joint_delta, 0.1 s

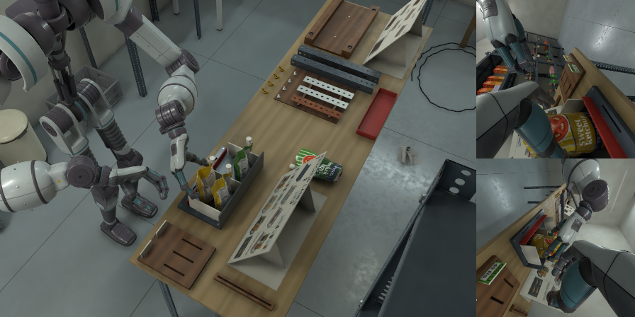R joints 16 70 -26 133 33 -30 -35, 577 -265 196, 84 -14 -52, 17 99 1, 34, tips 21 31 153, 30 85 154, 5 85 154. L joints 37 22 -50 117 14 -62 -30, 626 -83 120, 71 11 -69, -20 98 -5, 119, tips 21 14 152, 30 -130 153, 5 -131 154. Torso joints 563. Base. Camera 1216 -812 1499, -30 51 -81, 87 50 -1

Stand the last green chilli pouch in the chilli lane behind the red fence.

R500500500500500500500501t500499500i500499500m500499500 L499499500523495478506500t500500500i500500500m500500500 B500500500
